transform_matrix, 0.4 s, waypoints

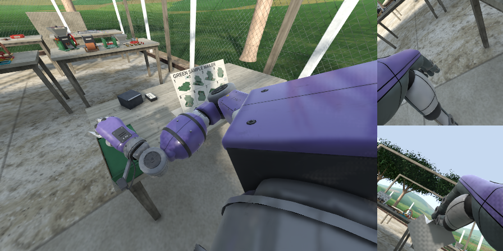R 529 -155 1001, 90 0 -44, 44 0 90, 0, tips 13 43 123, 22 47 125, 4 50 124, -12 49 120. L 436 275 917, -4 1 -100, -98 21 4, 96, tips 15 12 123, 21 -105 125, 4 -106 125, -12 -106 122. Base. Head -57 43. Camera 140 -70 1291, 40 -61 -68, -84 -54 0
right matrix: 0.001 0.439 0.899 0.529 1.000 0.000 -0.002 -0.155 -0.001 0.899 -0.439 1.001; gripper: 0.000; thumb: 0.013 0.043 0.123; index: 0.022 0.047 0.125; middle: 0.004 0.050 0.124; ring: -0.012 0.049 0.120
left matrix: -0.210 -0.977 -0.037 0.436 -0.978 0.210 0.009 0.275 -0.001 0.038 -0.999 0.917; gripper: 0.096; thumb: 0.015 0.012 0.123; index: 0.021 -0.105 0.125; middle: 0.004 -0.106 0.125; ring: -0.012 -0.106 0.122
base: 0.000 0.000 0.000
head: -0.996 0.749

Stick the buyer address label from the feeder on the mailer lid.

right matrix: 0.002 0.439 0.899 0.530 1.000 0.001 -0.003 -0.154 -0.002 0.899 -0.439 1.001; thumb: 0.021 0.059 0.116; index: 0.020 0.037 0.121; middle: 0.005 0.044 0.120
left matrix: -0.210 -0.977 -0.036 0.436 -0.978 0.210 0.008 0.275 0.000 0.036 -0.999 0.917; index: 0.021 -0.106 0.124; middle: 0.004 -0.107 0.125
base: 0.018 0.063 -0.236
head: -0.995 0.749
